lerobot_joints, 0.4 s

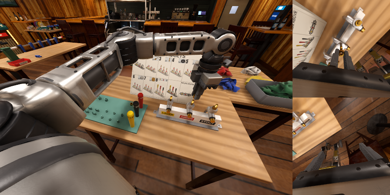R joints 120 61 -90 107 112 -110 50, 377 -282 310, 0 0 -100, 0 -100 0, 110. L joints 97 17 -90 76 96 -93 8, 503 52 176, 0 0 -100, -78 -62 0, 16. Torso joints 457. Base. Head 34 42. Camera 109 47 457, 61 42 -67, 57 -82 0
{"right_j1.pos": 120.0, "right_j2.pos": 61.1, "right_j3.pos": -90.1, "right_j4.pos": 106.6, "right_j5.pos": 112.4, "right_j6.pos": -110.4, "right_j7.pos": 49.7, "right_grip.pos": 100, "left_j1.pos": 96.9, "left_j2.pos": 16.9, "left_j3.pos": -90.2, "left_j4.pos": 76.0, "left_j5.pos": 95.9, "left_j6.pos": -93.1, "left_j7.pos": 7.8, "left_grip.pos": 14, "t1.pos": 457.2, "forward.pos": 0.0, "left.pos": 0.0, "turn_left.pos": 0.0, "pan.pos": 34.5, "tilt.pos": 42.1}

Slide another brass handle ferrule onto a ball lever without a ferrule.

{"right_j1.pos": 120.0, "right_j2.pos": 61.1, "right_j3.pos": -90.1, "right_j4.pos": 106.6, "right_j5.pos": 112.4, "right_j6.pos": -110.4, "right_j7.pos": 49.7, "right_grip.pos": 100, "left_j1.pos": 94.9, "left_j2.pos": 17.2, "left_j3.pos": -91.0, "left_j4.pos": 76.9, "left_j5.pos": 94.4, "left_j6.pos": -91.3, "left_j7.pos": 8.1, "left_grip.pos": 0, "t1.pos": 457.2, "forward.pos": -0.1, "left.pos": 0.0, "turn_left.pos": 0.0, "pan.pos": 34.4, "tilt.pos": 42.0}
